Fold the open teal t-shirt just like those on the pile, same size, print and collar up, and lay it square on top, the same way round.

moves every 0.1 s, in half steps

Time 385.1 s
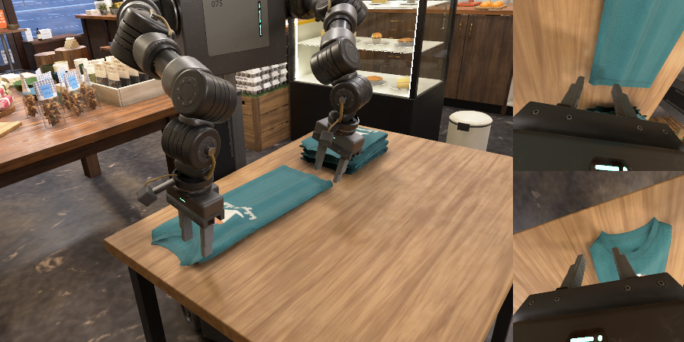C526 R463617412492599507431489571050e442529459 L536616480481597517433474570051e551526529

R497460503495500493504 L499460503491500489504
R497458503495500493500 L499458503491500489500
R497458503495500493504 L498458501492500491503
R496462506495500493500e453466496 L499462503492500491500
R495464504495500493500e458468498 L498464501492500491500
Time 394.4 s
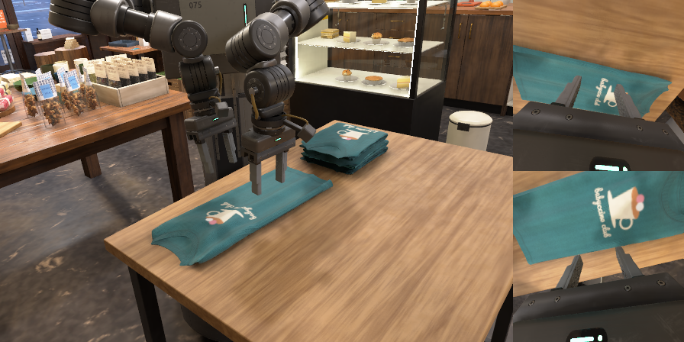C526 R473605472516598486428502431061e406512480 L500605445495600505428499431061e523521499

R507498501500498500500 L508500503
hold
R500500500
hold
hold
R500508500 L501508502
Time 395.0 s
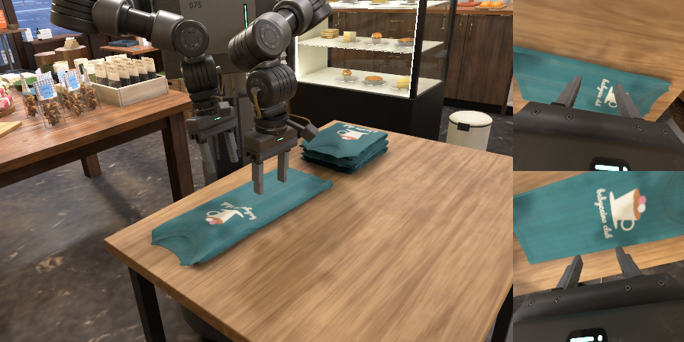C526 R473605472516598486429502430061e407512480 L500605445495600505428500430061e524521499

R502518499 L499518503
R503526501 L499528503
R504530500 L497530503
R504534498 L498534505
R504536498 L498536505
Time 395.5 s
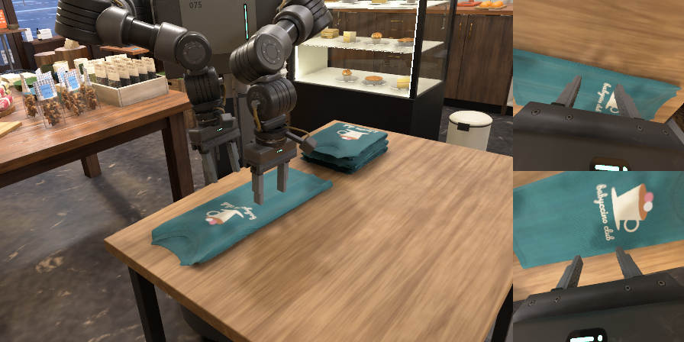C526 R474612472516598487429502430061e408517479 L500612446495600505428500430061e525525499

R503536501 L500536504
R502536499 L498536505
R502534499 L498536505
R504532498498500501500 L497534503
R504528500 L499528503
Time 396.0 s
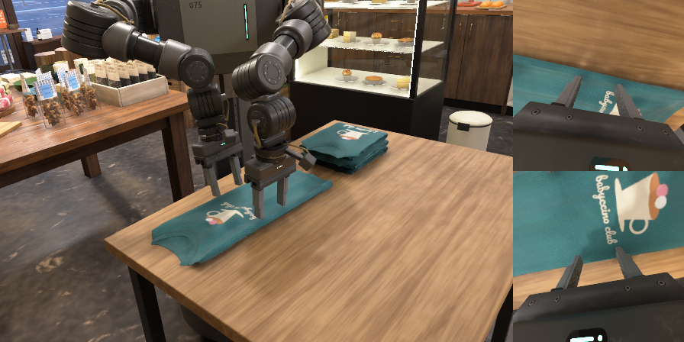C526 R475621472516598486429501430061e410524479 L500621447495600505428500430061e524531499

R503522501 L499522503
R500516500 L499516503
R500512500 L499512503500500500497
R500510500 L500508500
R500510500500500500497 L500510500
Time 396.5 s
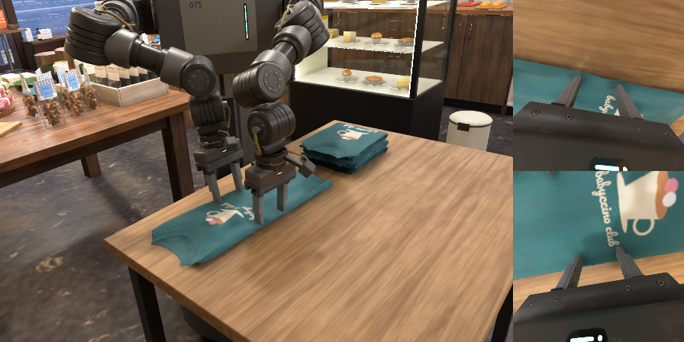C526 R475625472515598486429501430061e411527479 L500625447495600505428500430061e523534499

R500510500 L500510500500500500496
R500508500 L500512500500500500509
R501506502
hold
hold
R500504500500500500503
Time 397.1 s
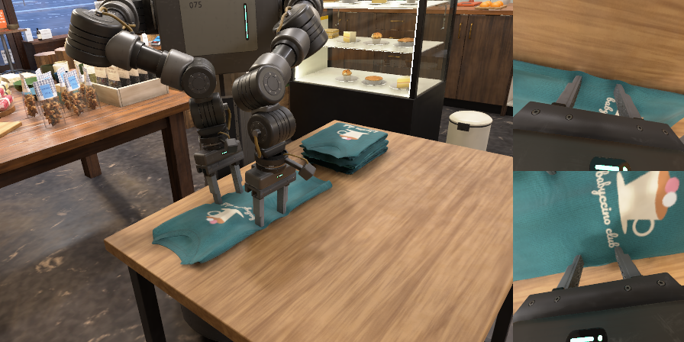C526 R475625472515598486429501430058e411528479 L500626447495600505428500430059e522535499

hold
hold
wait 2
R498504501502500499495 L499504498500500500496
R497504499502500499490 L499504498500500500491
L497504499
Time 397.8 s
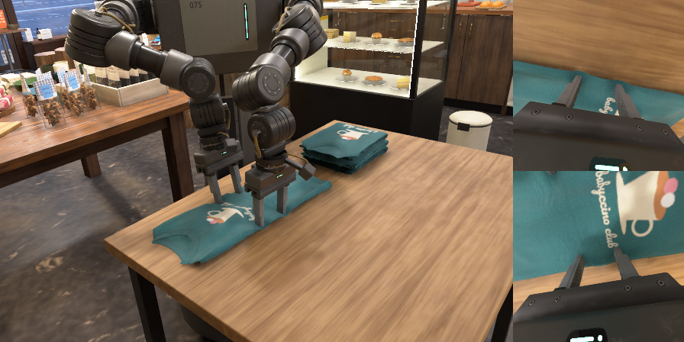C526 R475625472516598486429501430051e411528479 L499626447495600505428500430059e522536500

R499504498500500500496 L497504497500500500490
R498504496 L498504496500500500496
R497504497500500500495 L498504496500500500492
hold
R497504499500500500496 L497504497500500500496
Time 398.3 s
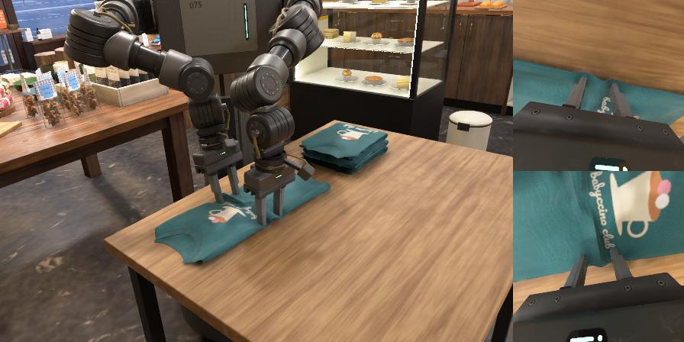C526 R475625472516598486429501430042e410528479 L499626447495600505428500430042e520536500

R497504497
R498504496500500500495 L497504497500500500495
R497504497 L497504497
R497504497502500499495 L497504497500500500496
hold
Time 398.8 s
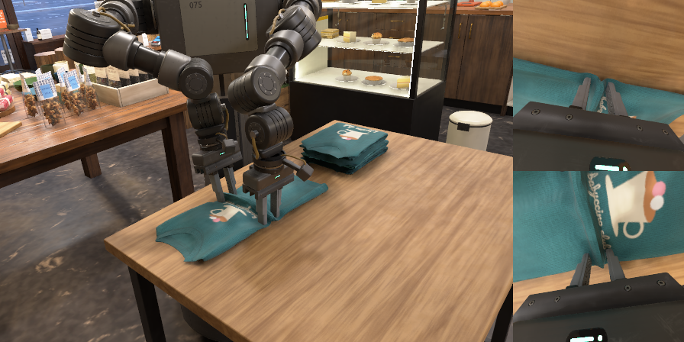C526 R474625471516598486429501430028e409528479 L498626446495600505428500430029e518537500

R498504496501500502496 L498504496500500500495
hold
R498504496500500500495 L497504497500500500495
R497504497
R497504497500500500495 L497504497500500500495
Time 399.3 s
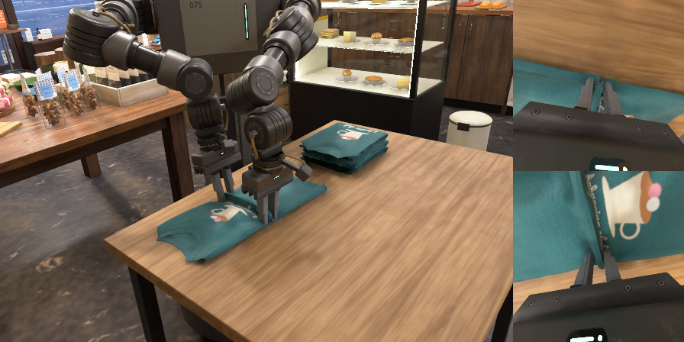C526 R474625471516598486429501430020e409528479 L498626446495600505428500430020e517537500

R497504497 L498504496
R497504497500500500492 L498504496500500500493
R497504497500500500493 L498504496500500500493
L497504497
R497506497
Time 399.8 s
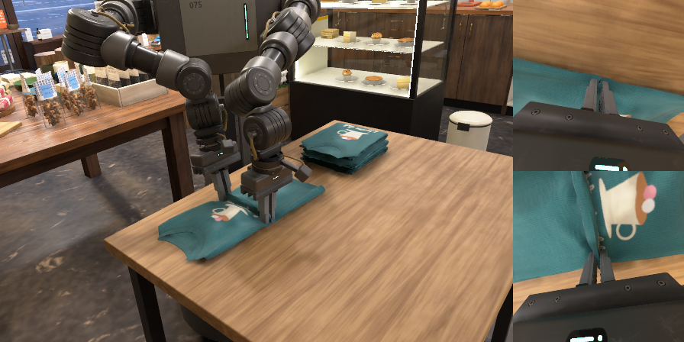C526 R473625470516598485429501430008e409528479 L498626445495600505428500430008e515538501

L497504497
R497504497
hold
hold
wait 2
R497496499 L499496498
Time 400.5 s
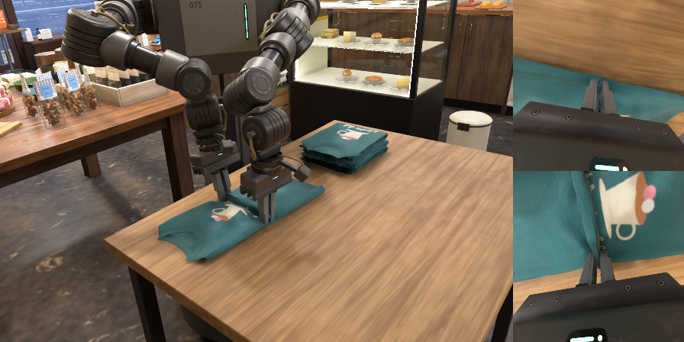C526 R473625470516598486429501430008e409528479 L497626445495600505428500430008e514538501

R497486499 L499486498
R499478498 L500478500
R500472500 L498472501
R499468503 L499468503
R499468503 L501466502
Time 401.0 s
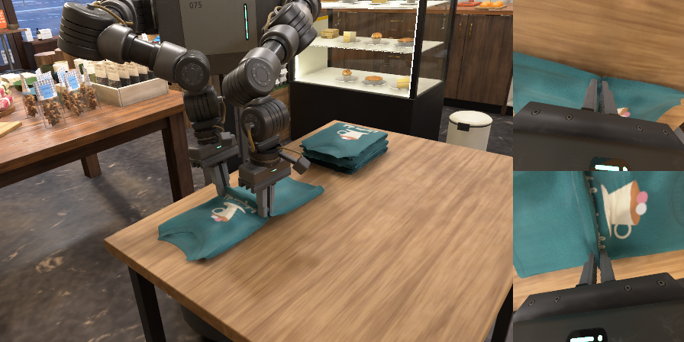C526 R473620470515598486429501430008e408524479 L497621445495600505428500430007e516533500

R498464501e498470501 L501462502
R500462500e501468502 L499462503
R499460503e499466503 L499458503
R499460503 L499460503
R499456503 L498456501
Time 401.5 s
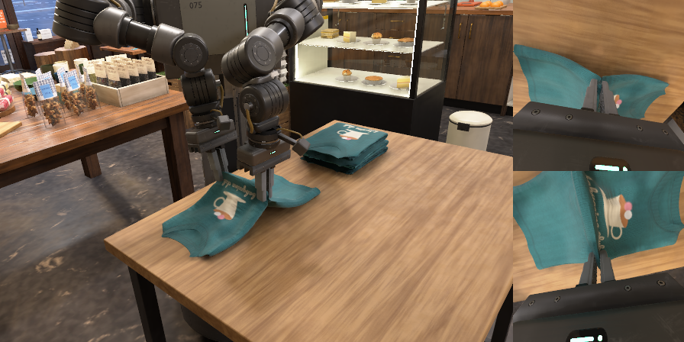C526 R472610470515598486429501430008e407516479 L497611445495600505428500430007e520526499

R499456503 L499456503
R499454503 L499454503e513460499
R498454501 L501454502e513458499
R498454501 L501454502e507462501
R499456503501500502500 L499454503e506460504
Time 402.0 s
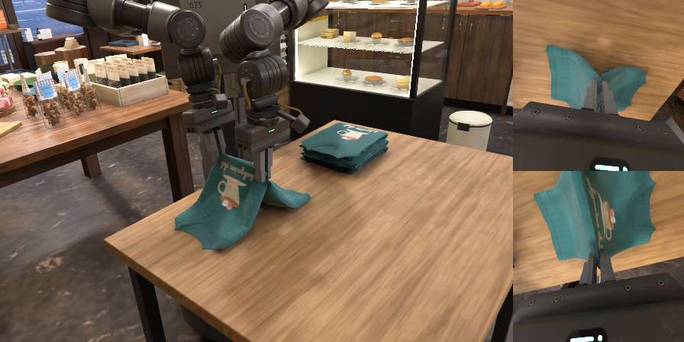C526 R472600471516598486429501430008e405508480 L497600446495600505428500430007e522516500

R499454503 L496454502e504458505
R499454503 L499454503
R499454503 L499454503
R499456503 L499456503
R499456503 L498456501
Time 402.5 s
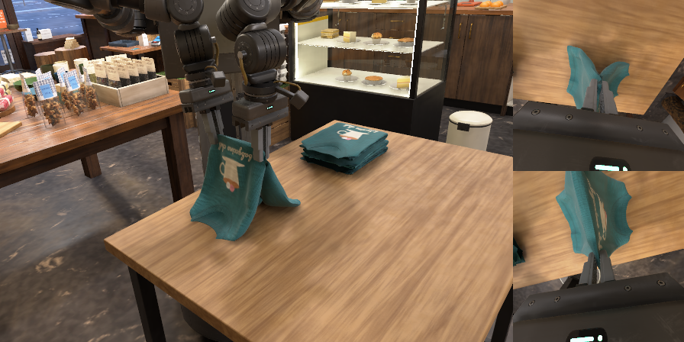C526 R472587471515598486429501430008e404500482 L496588446495600505428500430007e523507501

R499458503 L498456501
R499460503 L499460503e495466509
R498462501498502501500 L499460503
R500464500 L501462502
R501464502 L499466503
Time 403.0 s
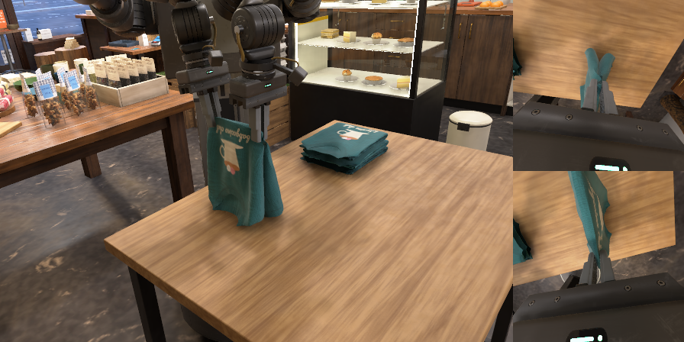C526 R471577472514598485428500430008e403493484 L496577447495600505428500430007e521500503

R501468502 L499468503
R498472501 L499470503
R498474501 L500474500e495478509
R499476503 L500478500e497478508
R501486502 L501486502
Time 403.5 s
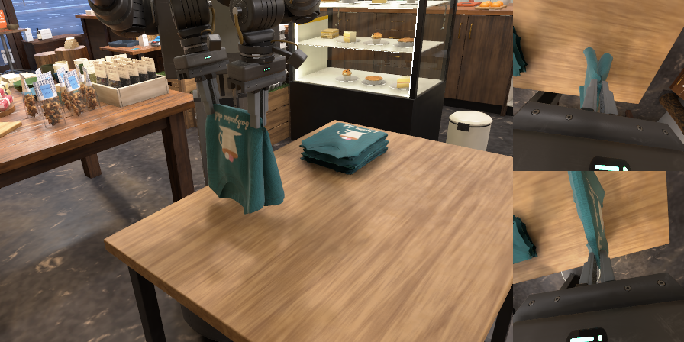C526 R471570472514598485428500430008e402489486 L496570447495600505428500430007e520495505

hold
L500500500
hold
hold
hold
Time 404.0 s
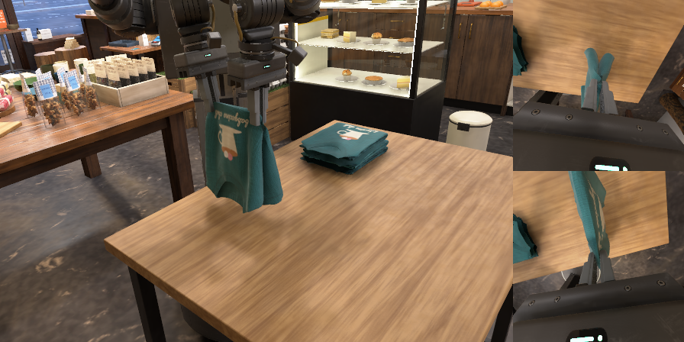C526 R471570472514598485428500430008e402488486 L496570447495600505428500430007e520494505

hold
hold
hold
hold
hold
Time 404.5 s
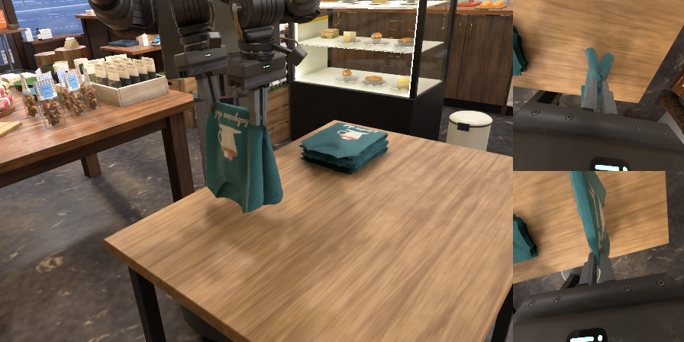C526 R471570472514598485428500430008e402488486 L496570447495600505428500430007e520494505

hold
hold
hold
hold
R492496506498504501500e499484507 L490496502499502503500
R486494513497508503500e498474512 L479494507497506503500
